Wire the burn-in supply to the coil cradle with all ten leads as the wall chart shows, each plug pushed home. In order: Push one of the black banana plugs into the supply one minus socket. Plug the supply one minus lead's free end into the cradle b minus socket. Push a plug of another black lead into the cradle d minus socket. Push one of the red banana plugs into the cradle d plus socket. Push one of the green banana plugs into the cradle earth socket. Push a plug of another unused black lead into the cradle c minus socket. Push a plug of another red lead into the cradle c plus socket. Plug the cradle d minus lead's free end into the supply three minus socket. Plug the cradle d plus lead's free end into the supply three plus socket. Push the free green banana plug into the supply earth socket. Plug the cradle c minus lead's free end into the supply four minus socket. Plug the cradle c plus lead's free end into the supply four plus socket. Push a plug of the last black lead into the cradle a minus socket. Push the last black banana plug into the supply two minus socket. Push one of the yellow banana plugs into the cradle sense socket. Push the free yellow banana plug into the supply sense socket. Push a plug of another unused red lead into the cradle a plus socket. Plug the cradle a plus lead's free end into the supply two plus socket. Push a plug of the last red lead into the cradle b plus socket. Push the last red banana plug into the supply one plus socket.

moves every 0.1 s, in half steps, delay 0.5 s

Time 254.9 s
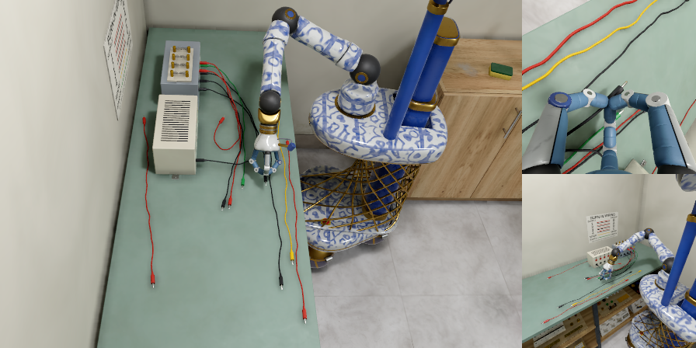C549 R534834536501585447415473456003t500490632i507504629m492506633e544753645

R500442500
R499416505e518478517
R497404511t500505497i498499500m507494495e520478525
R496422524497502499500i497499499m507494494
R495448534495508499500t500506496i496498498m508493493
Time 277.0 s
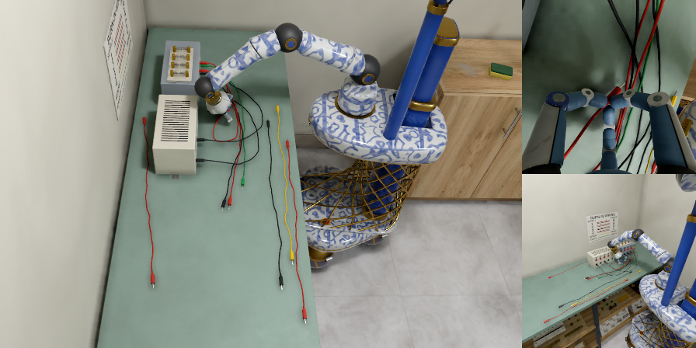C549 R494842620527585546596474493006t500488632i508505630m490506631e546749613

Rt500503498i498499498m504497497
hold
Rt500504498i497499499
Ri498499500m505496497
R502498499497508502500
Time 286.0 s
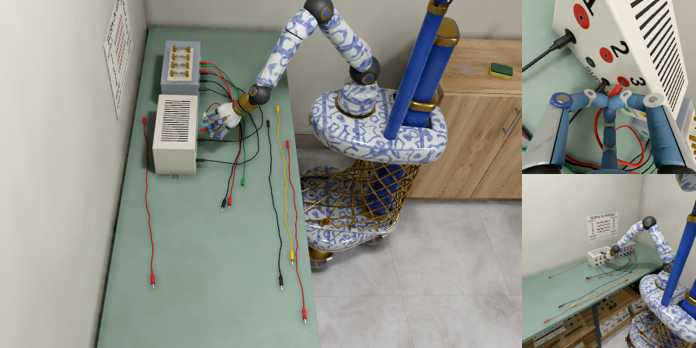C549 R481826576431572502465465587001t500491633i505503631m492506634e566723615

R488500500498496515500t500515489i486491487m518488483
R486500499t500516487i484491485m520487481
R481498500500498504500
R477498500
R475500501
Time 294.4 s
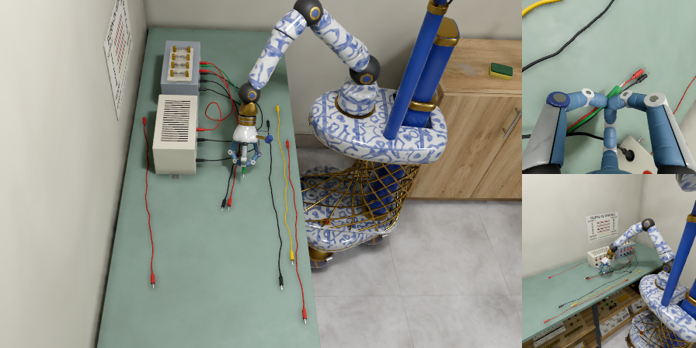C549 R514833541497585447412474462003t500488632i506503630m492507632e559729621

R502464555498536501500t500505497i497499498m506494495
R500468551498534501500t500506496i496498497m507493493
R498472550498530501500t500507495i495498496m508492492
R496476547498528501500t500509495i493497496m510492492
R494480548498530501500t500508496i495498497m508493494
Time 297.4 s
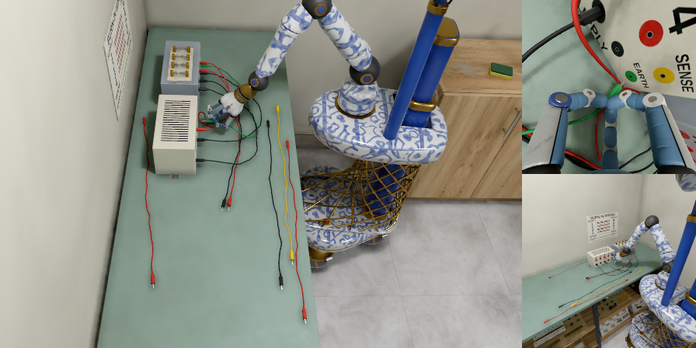C549 R484838602437577496456469584001t500490633i505502630m493507633e566722623

R479500496499516498500t500508495m508492493e499508459
R482500497t500507495e497506476
Re497504490
hold
R498498501t500508494i494497495m509491492
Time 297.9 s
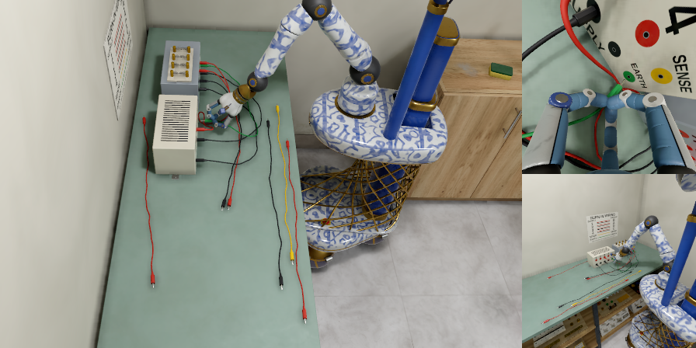C549 R483838602437578499460469586001t500490633i505502631m493507633e565723621

Rt500509494i493497495m510491491
R499502503501500502500t500511492i490495492m513489488
R499504505504496514500t500515488i485492486m518486482
R499502505503492528500t500514489i487493488m516487484
R497500502500490535500t500513491i489494491m514488487
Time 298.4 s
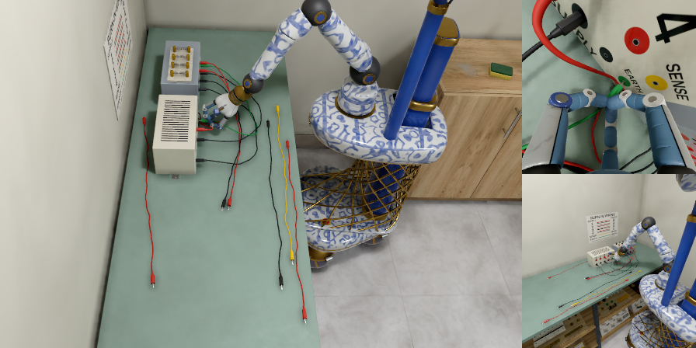C549 R480838601438578502465469588001t500490633i505502631m493507633e565724615

R496500498498490536500t500514490i487493489m516487485
R495500499498490532500t500515489i485492487m517486483
R493500500498492527500t500516488i485492486m518485482
R487500498499494517500m518485481
R483500499
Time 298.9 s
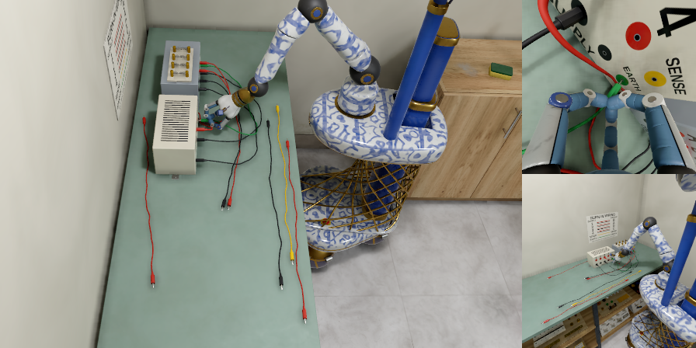C549 R479838602428569501466463586000t500490633i505502630m494508633e562725621

R479500501i483492485m515486484
R479502503t500512491i485494487m513488486
R479504501t500512492i484494487m514488486
Rt500513492
Rt500513492i483493486m515487485
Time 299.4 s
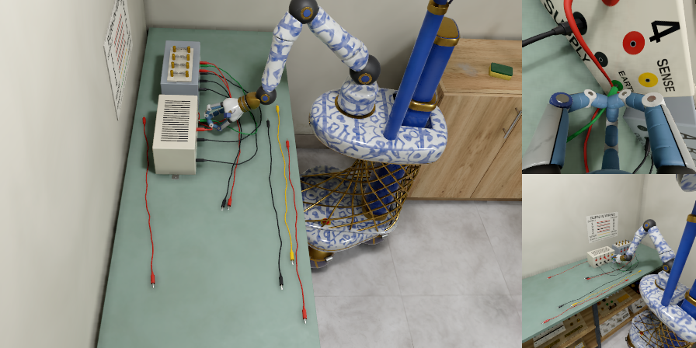C549 R478838601414552494469457585000t500492632i506501631m497506631e556732629

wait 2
R480506502
R478506502
hold
R478506502t500509495i487496491m510490490
Rt500509494i486496490m510489489
Rt500505497i491499495m505492494
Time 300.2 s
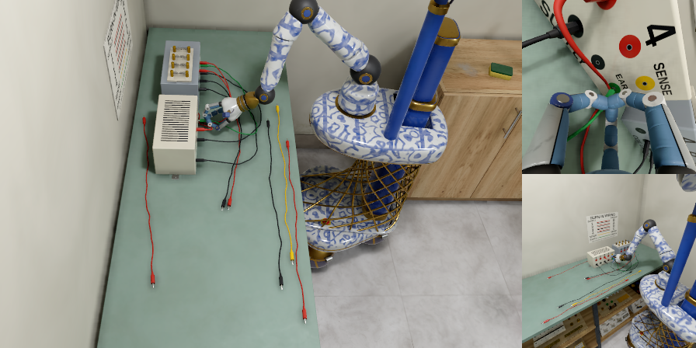C549 R477837601414552494469457585000t500493630i506501630m497506631e556732629

R496508505t500501500i497502499m499495498
R500508504t500499500i498503499m498497498
R506508506t500494501i504506501m493500500
R508508505t500488502i509509502m488504501
R508508505t500487503i511509503m487505502
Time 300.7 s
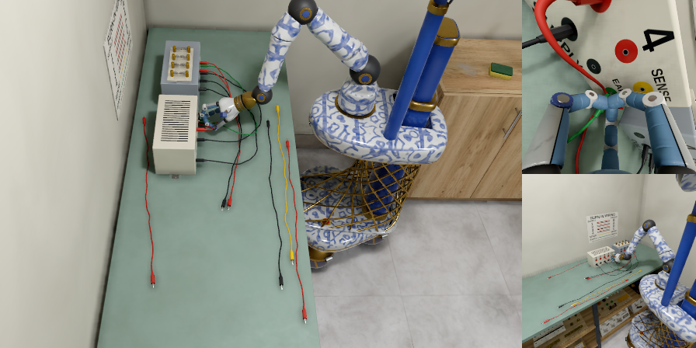C549 R474837600414551494469457585000t500493631i506501630m497506631e555732629

Rt500488503i508505502
Rm496502501
Rt500499500i501500500
R507500500t500502500i500499500m501500500
R518500499
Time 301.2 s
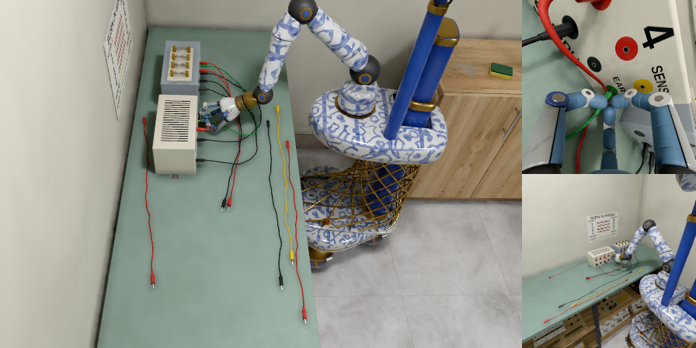C549 R475837601414551494469457585012t500487630i512508632m488507631e555732629

R520500498t500505500i496497500m504498500
Rm504498500
R503500501t500504500i496497500m504498500
Rt500504500i496497500m505498500
Rt500504500i495497500m505498500
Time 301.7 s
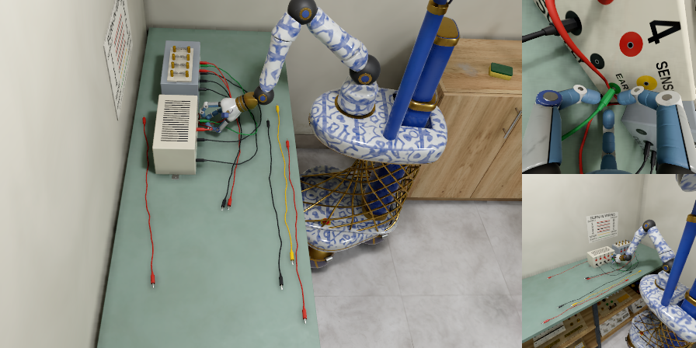C549 R476838601414551495469457585026t500479633i517511633m482510633e555732629

Rt500504500i495497500m505497500
Rt500504500i495497500m505497500
Rt500505500i495497500m505497500
Rt500502500i495497500m505497500
Rt500503498i496498497m505497497
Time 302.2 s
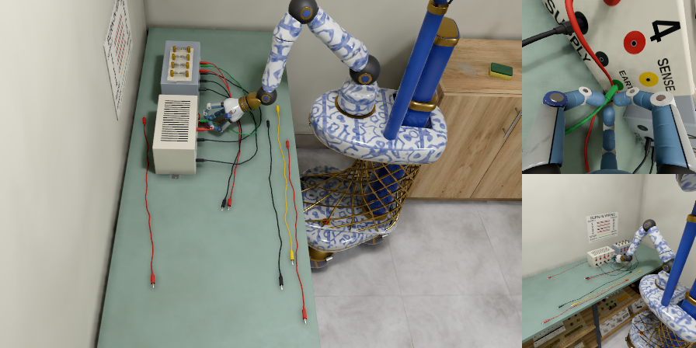C549 R478838601414551495469457585013t500485633i512507633m487507633e556732629

Rt500507496i492495494m509495493
Rt500509494i491495492m511494491
Rt500507496i494496495m509494493
Rt500508495i493496494m510493492
Rt500507495i494497495m509494492
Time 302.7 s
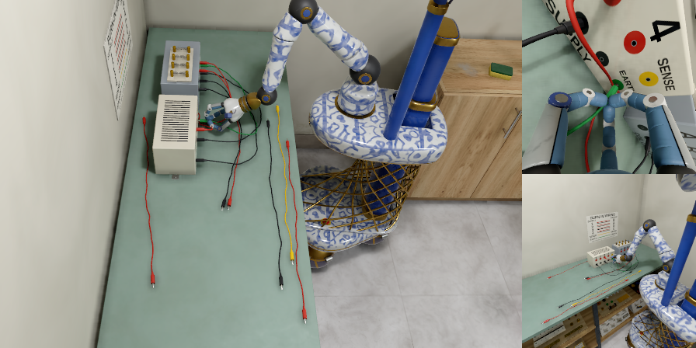C549 R479838601414551495469457585003t500488634i507504634m491505635e556732629

Rt500508495i493496495m510493492
Ri492496494m511493491
R496500500t500512491i487493489m516490486
R490500499t500516488i483491484m520487480
R486500499m521487480
R481500500i483490484
R478500499
R476500498
R477500500
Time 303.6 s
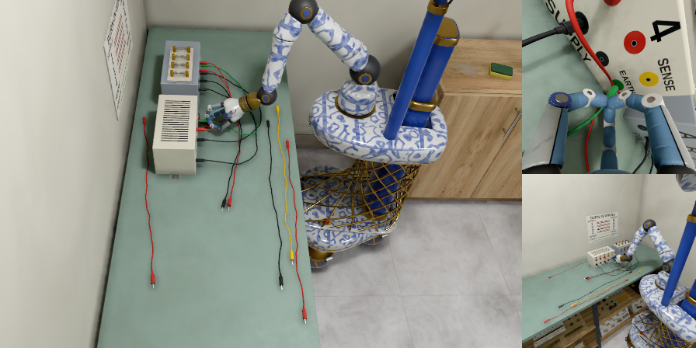C549 R479838601414552495469457585001t500489633i504502632m492505634e556732629

R477500500
hold
hold
R496500500i485492486
R508500502t500511491i491495491m516492486
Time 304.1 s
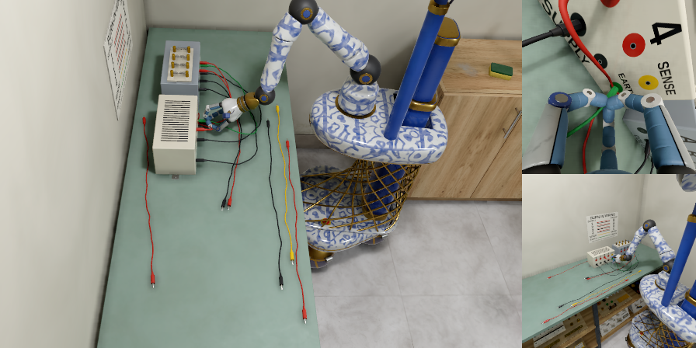C549 R477838601415552495468457585001t500489634i503502631m491505634e556732629

R508502502t500500496i503502498m503499494
Rt500492500i512507502m494504498
Rt500491500i513508502m491505499
R504500500t500492501m491505501
Rt500497500i504503501m496502501
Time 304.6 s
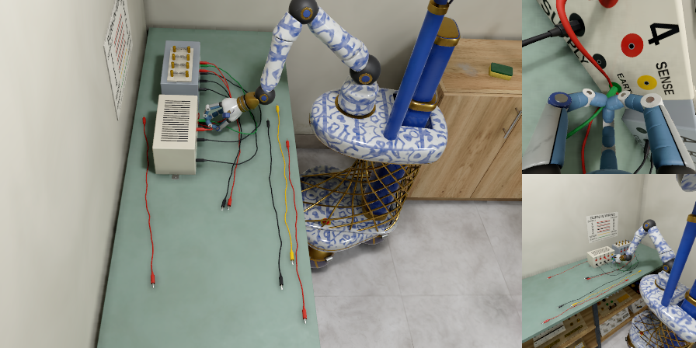C549 R477838601415552495469457585000t500489634i503501631m491504634e556732629

Rt500500499
hold
R497500499t500504500i498499500m502499500
Rt500505500i496498500m504498500
Rt500505500i496498500m504498500
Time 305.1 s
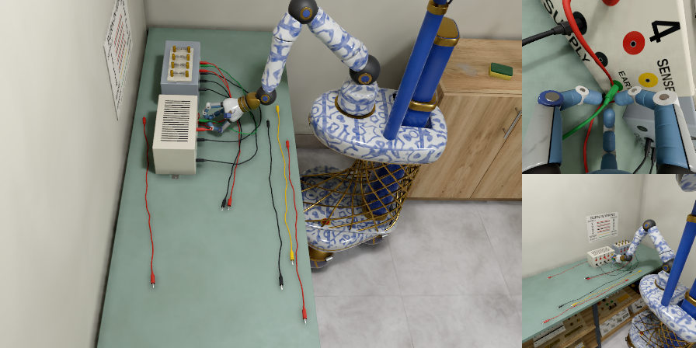C549 R478838601414551495469457585022t500480633i516509632m484510632e556732629

Rt500504500i496498500m504497500
Rt500504500i496497500m504497500
Rt500504500i496497500m504497500
Rt500504500i496497500m505498500
Rt500499500i496498500m505498500
Ri495498500m500500499
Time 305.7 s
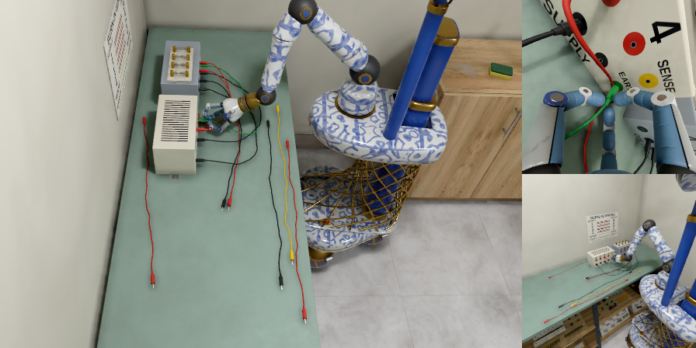C549 R478838601414551495469457585014t500486632i513508632m487508633e556732629

Rt500499500i495498500
Ri495497500
Rt500501499i499499498m503498498
Rt500503498i497498496m506497497
hold
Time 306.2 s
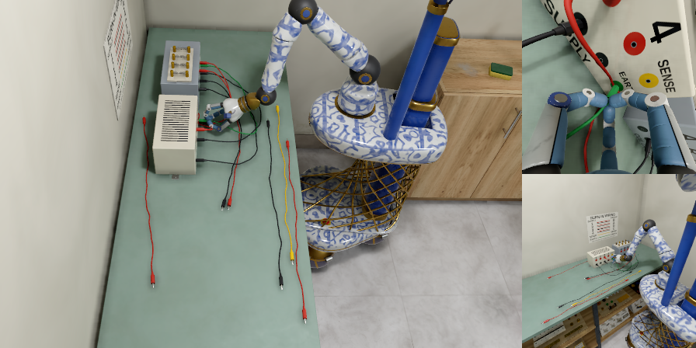C549 R478838601414551495469457585004t500488633i507504633m491505634e556732629

Rt500504498i496498497m506497497
Ri495498497
Rt500505497i494497496m507496495
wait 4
R498500501
hold
hold
R493500500t500509494i490495491m512493490
R486500499t500510493i488494490m514492489
R479500501i488493490
R477500500t500511493i488493490m516492488
Rt500512492i487493490m517492487
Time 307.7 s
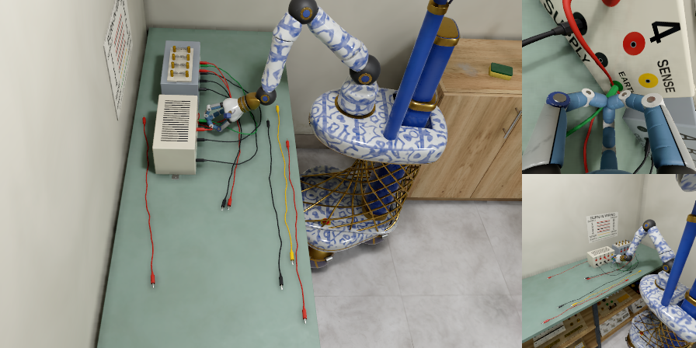C549 R478838601414551495469457585002t500488632i504502632m491505633e556732629

R481500500
Rt500513491i487493490m518492486
Ri486493489m519491485
R486500499
R496500500t500509493i492497494m513494490
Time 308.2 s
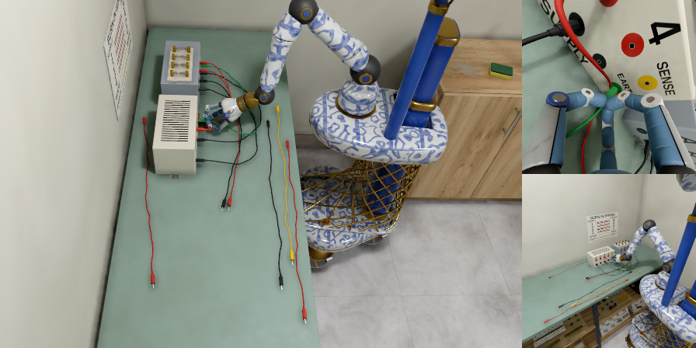C549 R477838601415552494468457585001t500488633i503501629m490504632e556732629

R507502500t500500497i504503500m502501496
R505502501t500494500i512508503m494505500
Rt500492501i514509503m492506500
R503498501i510506503
Rt500497500m497502501
hold
R500500500t500501500
